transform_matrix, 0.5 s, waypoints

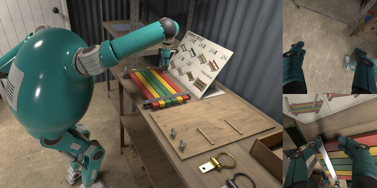R 614 -149 894, 13 19 -97, -55 -80 -23, 42, tips 0 -30 145, 12 29 147, -12 29 146. L 163 372 583, 51 0 -86, 0 -100 0, 126, tips 0 75 145, 12 -74 147, -12 -74 147. Base. Camera -279 -917 1441, 57 61 -55, 75 -66 3
right matrix: 0.825 -0.550 0.127 0.614 -0.565 -0.804 0.187 -0.149 -0.001 -0.226 -0.974 0.894; gripper: 0.042; thumb: 0.000 -0.030 0.145; index: 0.012 0.029 0.147; middle: -0.012 0.029 0.146
left matrix: 0.861 -0.004 0.509 0.163 -0.003 -1.000 -0.003 0.372 0.509 0.002 -0.861 0.583; gripper: 0.126; thumb: 0.000 0.075 0.145; index: 0.012 -0.074 0.147; middle: -0.012 -0.074 0.147
base: 0.000 0.000 0.000

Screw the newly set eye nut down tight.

right matrix: 0.858 -0.502 0.112 0.605 -0.514 -0.836 0.194 -0.123 -0.004 -0.224 -0.975 0.894; gripper: 0.040; thumb: 0.000 -0.029 0.145; index: 0.012 0.030 0.146
left matrix: 0.860 -0.004 0.509 0.163 -0.002 -1.000 -0.003 0.371 0.509 0.002 -0.860 0.583
base: 0.000 0.001 0.001
